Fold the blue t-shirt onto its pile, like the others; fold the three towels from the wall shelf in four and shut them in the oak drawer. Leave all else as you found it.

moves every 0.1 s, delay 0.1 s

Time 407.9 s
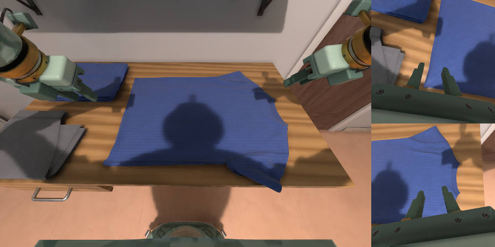C554 R577562329491588547598500520039e630519252 L434562316500592539600500500039e369533266 E500554

B496462500
B497468500
B498474500
B498481500
B499488500
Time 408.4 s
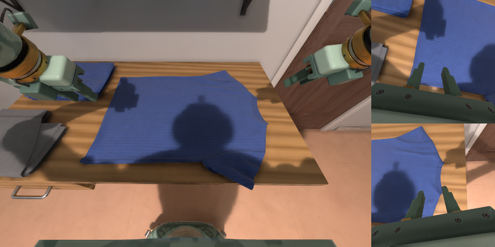C554 R577562329491588547598500520039e632519252 L434562316500592539600500500039e370533265 E500554

hold
hold
hold
hold
hold
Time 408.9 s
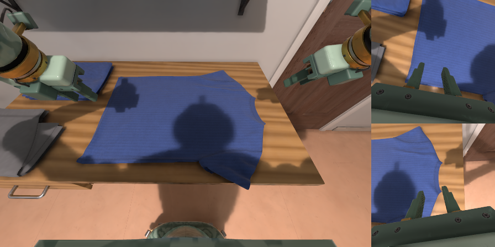C554 R577562329491588547598500520039e633519251 L434562316500592539600500500039e372533265 E500554

hold
hold
B499501500
B494506500
B486515501
B477524501
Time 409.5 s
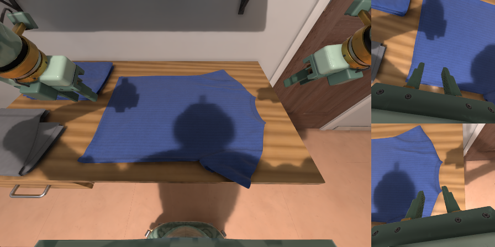C554 R577562329491588547598500520039e633519252 L434562316500592539600500500039e372533265 E500554

B472529501
B472529501
B476525501
B483518501
B492509501
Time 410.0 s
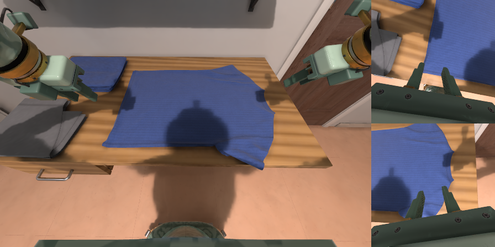C554 R577562329491588547598500520039e634519253 L434562316500592539600500500039e373533267 E500554

hold
hold
hold
hold
hold
